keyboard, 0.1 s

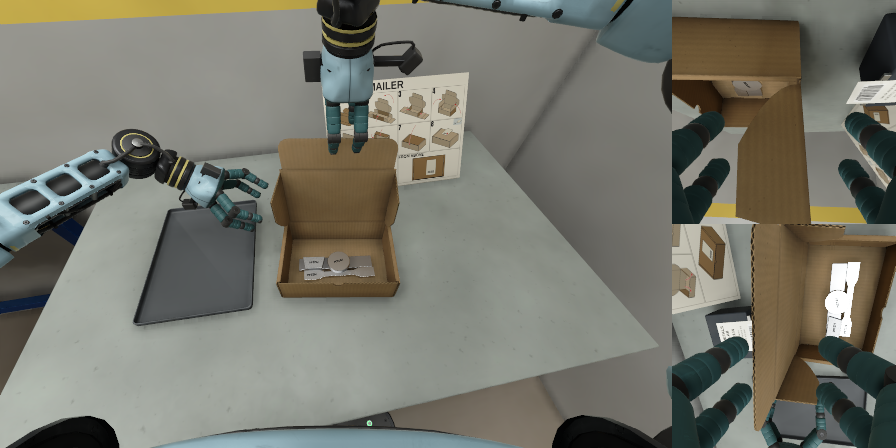R 12 241 376, -1 98 21, 7 21 -98, 45, tips 19 -31 131, 19 31 131, -19 31 131, -19 -31 131. L -175 424 381, 78 63 3, -4 -1 100, 79, tips 19 48 131, 19 -47 131, -19 -48 131, -19 48 131. Base. Head 0 52. Camera 1435, 0 79 61, 100 0 0

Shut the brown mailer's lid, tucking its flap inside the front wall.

-
